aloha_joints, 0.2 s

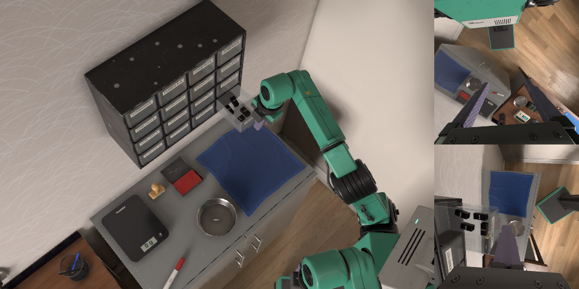R joints 151 -6 110 72 32 92 74, 423 -431 463, 10 -11 -99, -70 70 -15, 0. L joints 155 21 -95 80 150 -115 71, 324 49 532, 0 0 -100, 0 100 0, 80. Torso joints 776. Camera 522 219 1551, 2 -47 -88, -100 -6 1
[2.704, 0.363, -1.652, 1.398, 2.622, -2.014, 1.246, 1.00, 2.634, -0.100, 1.925, 1.263, 0.552, 1.603, 1.297, 0.00, 0.776]

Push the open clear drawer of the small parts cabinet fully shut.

[2.705, 0.365, -1.652, 1.399, 2.622, -2.014, 1.246, 1.00, 2.599, -0.066, 1.921, 1.220, 0.594, 1.522, 1.303, 0.00, 0.776]
